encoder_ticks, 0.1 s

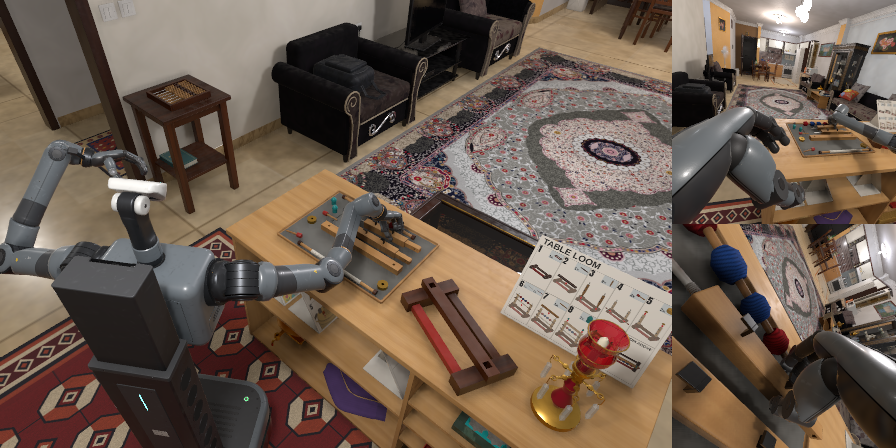R joints 37 50 -17 57 15 -70 26, 642 -626 40, -22 -35 -91, 84 -54 0, 24, tips 16 26 123, 25 67 125, 6 67 124, -13 41 59. L joints 6 72 34 119 130 -78 25, 431 252 359, -23 -71 -66, -88 45 -18, 55, tips 17 -11 124, 27 -83 125, 6 -83 125, -16 -83 121. Torso joints 510. Base. Camera -656 -568 1223, 74 10 -66, 15 -99 2
2468,2616,1849,2700,2223,1256,2348,24,16,26,123,25,67,125,6,67,124,-13,41,59,2118,2864,2439,3406,3522,1163,2331,55,17,-11,124,27,-83,125,6,-83,125,-16,-83,121,510,0,0,2048

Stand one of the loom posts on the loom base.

2450,2647,1879,2773,2225,1208,2373,10,20,54,114,24,53,121,6,54,119,-13,41,58,2117,2864,2440,3407,3522,1162,2331,56,17,-11,124,27,-83,125,6,-83,125,-16,-84,121,510,0,0,2048
